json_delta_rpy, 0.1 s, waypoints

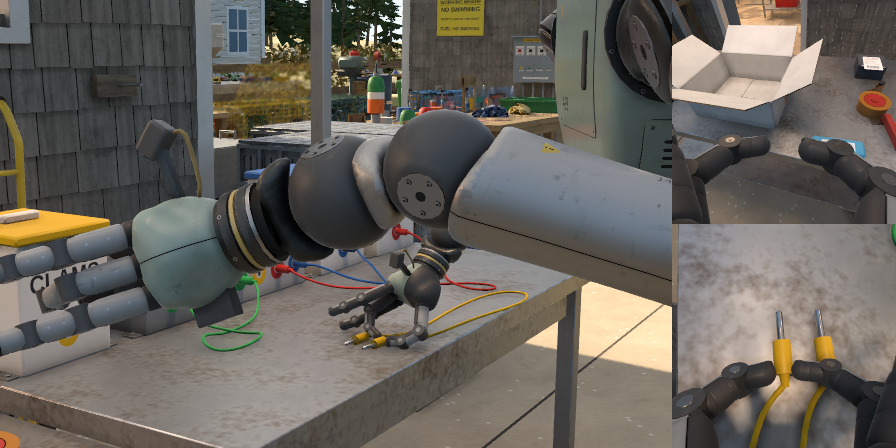R 342 -489 807, 52 45 -73, 77 -61 17, 11, tips 0 -16 129, 23 100 131, 0 13 131, -23 98 133. L 575 386 1101, 90 -20 -39, -27 -95 -14, 22, tips 0 21 129, 23 -99 132, 0 -19 131, -23 -100 131. Base. Camera 339 1092 1286, 5 -98 -17, -100 -5 0

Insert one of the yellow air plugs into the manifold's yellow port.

{"right": {"position": {"x": 0.0, "y": -0.2, "z": -0.8}, "rotation": {"roll": 0.1, "pitch": 0.2, "yaw": 0.1}, "grip": 0.00, "thumb": {"thumb_x": 0.0, "thumb_y": 6.7, "thumb_z": -4.9}, "index": {"index_x": 0.0, "index_y": -0.5, "index_z": 0.5}, "middle": {"middle_x": 0.0, "middle_y": -12.2, "middle_z": -7.6}, "ring": {"ring_x": 0.0, "ring_y": 2.0, "ring_z": -1.5}}, "left": {"position": {"x": 0.4, "y": 0.5, "z": -0.3}, "rotation": {"roll": 0.2, "pitch": -0.1, "yaw": 0.0}, "thumb": {"thumb_x": 0.0, "thumb_y": 0.1, "thumb_z": 0.3}, "index": {"index_x": 0.0, "index_y": -4.1, "index_z": -4.0}, "middle": {"middle_x": 0.0, "middle_y": -0.6, "middle_z": 0.0}, "ring": {"ring_x": 0.0, "ring_y": -1.8, "ring_z": -1.8}}, "base": {"forward": 0.2, "left": 0.5, "turn_left": 0.0}}
